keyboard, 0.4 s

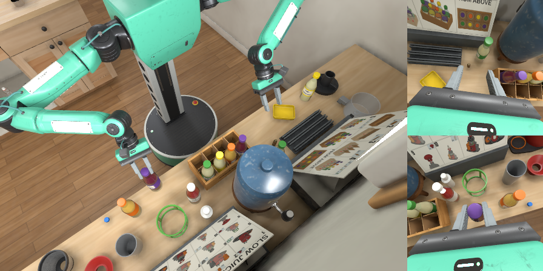R -252 799 288, 27 81 -52, -88 0 -47, 30. L 240 788 563, 31 79 -52, -86 0 -52, 52. Camera 1055, -5 88 48, 100 5 0

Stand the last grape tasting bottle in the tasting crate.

R> d58 r56 w33 q5 x30 L> d71 f11 w61 q6 z7
